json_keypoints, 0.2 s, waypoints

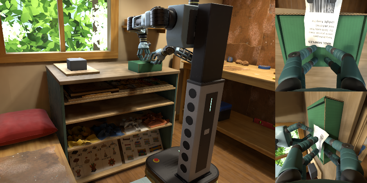R 395 -1 950, 85 0 -52, -52 -1 -85, 14, tips 19 -14 131, 19 16 130, -19 14 131, -19 -14 131. L 520 -2 941, -13 0 -99, 1 100 0, 21, tips 19 19 131, 19 -18 131, -19 -16 131, -19 16 131. Base. Camera -850 997 1180, 79 -54 -29, -56 -83 4
{"right": {"points": [292.6, -0.8, 1012.6, 403.7, -1.1, 964.3, 386.2, -1.3, 935.6], "thumb": [18.5, -14.2, 131.3], "index": [18.6, 15.7, 130.3], "middle": [-18.6, 14.4, 131.4], "ring": [-18.6, -13.8, 131.3]}, "left": {"points": [535.4, -2.0, 1059.5, 520.2, 18.1, 940.5, 519.7, -22.5, 940.6], "thumb": [18.6, 18.6, 131.2], "index": [18.6, -18.2, 131.4], "middle": [-18.6, -16.5, 131.0], "ring": [-18.6, 15.7, 130.8]}, "base": [0.0, 0.0, 0.000]}

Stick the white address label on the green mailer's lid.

{"right": {"points": [279.8, -1.4, 979.0, 391.6, -1.0, 932.6, 375.4, -0.7, 904.8], "thumb": [18.5, -14.7, 131.4], "index": [18.6, 13.7, 130.3], "middle": [-18.6, 14.3, 131.5], "ring": [-18.6, -13.7, 131.4]}, "left": {"points": [536.2, -1.2, 1054.1, 519.7, 19.2, 935.3, 519.3, -21.0, 935.2], "thumb": [18.6, 18.4, 131.5], "index": [18.6, -18.1, 131.5], "middle": [-18.6, -19.8, 132.8], "ring": [-18.6, 21.6, 132.8]}, "base": [0.1, 0.1, 0.000]}
